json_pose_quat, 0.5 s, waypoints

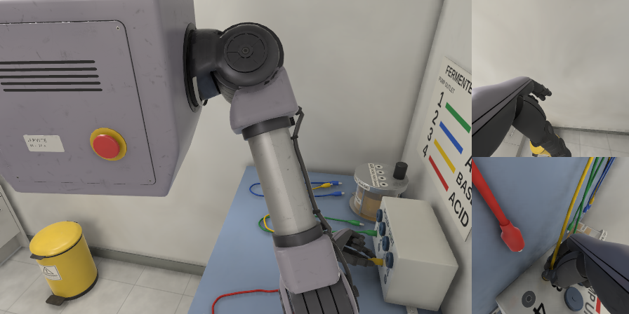R 177 -525 49, -22 -93 -31, 95 -12 -30, 2, tips 17 46 123, 22 59 125, 5 66 126, -12 41 61, -27 38 55. L 570 240 289, 7 -3 -100, -92 -38 -6, 96, tips 15 12 123, 26 -105 124, 5 -106 125, -16 -106 122, -40 -102 103. Base. Camera -419 -249 713, 86 10 -50, 9 -100 -4
{"right": {"position": [0.177, -0.525, 0.049], "rotation": [0.285, 0.545, 0.598, -0.513], "gripper": 0.002, "thumb": [0.017, 0.046, 0.123], "index": [0.022, 0.059, 0.125], "middle": [0.005, 0.066, 0.126], "ring": [-0.012, 0.041, 0.061], "little": [-0.027, 0.038, 0.055]}, "left": {"position": [0.570, 0.240, 0.289], "rotation": [0.009, -0.830, 0.556, -0.037], "gripper": 0.096, "thumb": [0.015, 0.012, 0.123], "index": [0.026, -0.105, 0.124], "middle": [0.005, -0.106, 0.125], "ring": [-0.016, -0.106, 0.122], "little": [-0.040, -0.102, 0.103]}, "base": [0.000, 0.000, 0.000]}

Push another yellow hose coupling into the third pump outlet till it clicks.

{"right": {"position": [0.180, -0.519, 0.047], "rotation": [0.284, 0.546, 0.592, -0.520], "gripper": 0.000, "thumb": [0.017, 0.062, 0.116], "index": [0.020, 0.048, 0.122], "middle": [0.005, 0.052, 0.121], "ring": [-0.012, 0.041, 0.059], "little": [-0.027, 0.039, 0.053]}, "left": {"position": [0.569, 0.236, 0.288], "rotation": [0.007, -0.830, 0.556, -0.038]}}
